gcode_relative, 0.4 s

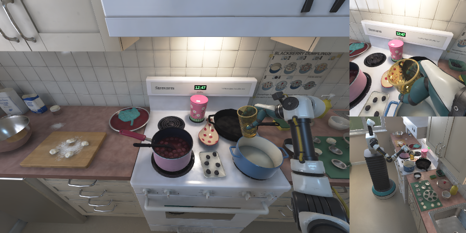R 583 -322 1145, 1 53 -85, 100 -2 0, 63, tips 15 9 124, 21 85 125, 3 88 125, -13 88 121, -28 80 109. Base. Head 2 38. Camera 80 -3 1564, 79 3 -62, 3 -100 0

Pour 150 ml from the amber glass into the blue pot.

G91 G1 X41.5 Y76.4 Z2.3 A9.1 B-0.5 C-4.1 S47.7
